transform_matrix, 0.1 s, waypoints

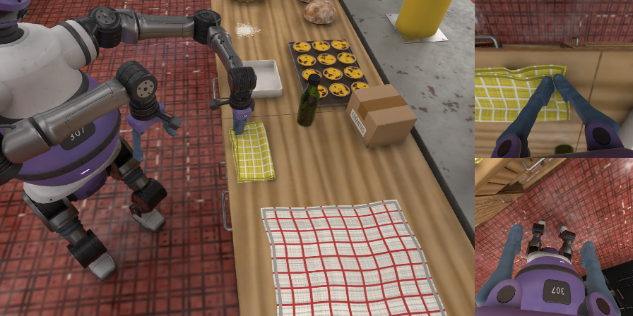R 436 88 174, 0 0 -100, 0 -100 0, 100. L 481 382 15, -3 -4 -100, -87 50 1, 2. Camera 986 -233 871, -39 48 -79, 77 64 0
right matrix: 1.000 0.000 0.001 0.436 0.000 -1.000 0.000 0.088 0.001 0.000 -1.000 0.174; gripper: 0.100
left matrix: -0.499 -0.866 -0.032 0.481 -0.865 0.500 -0.039 0.382 0.050 0.009 -0.999 0.015; gripper: 0.002

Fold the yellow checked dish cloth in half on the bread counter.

right matrix: 1.000 -0.001 0.001 0.436 -0.001 -1.000 0.000 0.088 0.001 0.000 -1.000 0.173
left matrix: -0.508 -0.861 -0.027 0.477 -0.860 0.509 -0.038 0.379 0.046 0.004 -0.999 0.025; gripper: 0.001
